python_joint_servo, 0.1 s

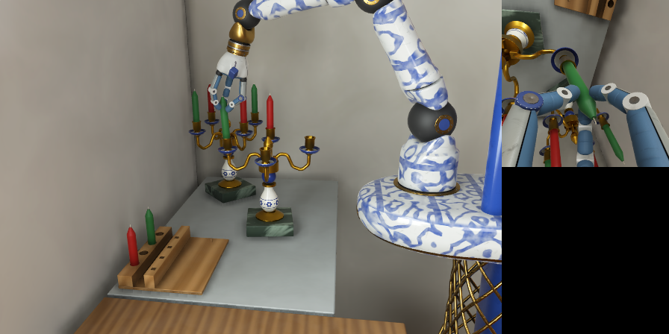R joints -23 22 -38 86 17 59 -1, 601 -51 1169, 31 -4 -95, 91 -27 31, 16, tips 0 -16 145, 12 7 146, -16 9 146. Torso joints 586. Base. Camera 258 1178 1395, 21 -93 -30, -98 -21 -3
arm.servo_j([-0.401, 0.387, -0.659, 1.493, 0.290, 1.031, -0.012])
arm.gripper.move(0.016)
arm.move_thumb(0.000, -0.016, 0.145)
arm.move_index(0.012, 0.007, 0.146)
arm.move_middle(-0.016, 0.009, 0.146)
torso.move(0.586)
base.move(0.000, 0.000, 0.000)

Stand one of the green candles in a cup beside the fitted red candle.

arm.servo_j([-0.409, 0.381, -0.659, 1.516, 0.280, 1.006, -0.018])
arm.gripper.move(0.001)
arm.move_thumb(0.000, -0.004, 0.139)
arm.move_index(-0.006, -0.002, 0.136)
arm.move_middle(0.002, 0.000, 0.136)
